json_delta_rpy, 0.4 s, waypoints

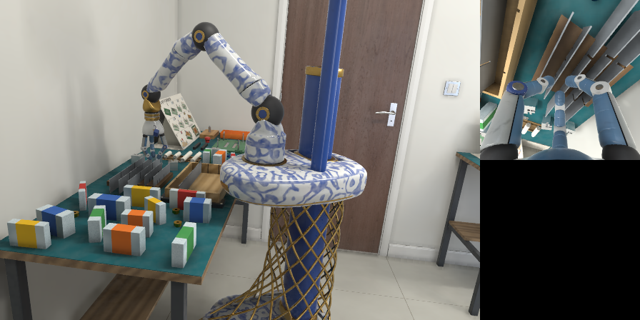R 358 -377 916, -3 0 -100, 82 -57 -2, 21, tips 0 -19 146, 16 9 146, -16 9 146. Base. Camera 709 1070 1342, -44 -85 -28, -89 45 5

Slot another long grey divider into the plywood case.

{"arm": {"position": {"x": 87.2, "y": -62.3, "z": -14.0}, "rotation": {"roll": -0.3, "pitch": -1.1, "yaw": 0.0}, "thumb": {"thumb_x": 0.0, "thumb_y": -0.6, "thumb_z": -0.3}, "index": {"index_x": -0.6, "index_y": 0.6, "index_z": 0.1}, "middle": {"middle_x": 0.4, "middle_y": 0.1, "middle_z": 0.0}}}
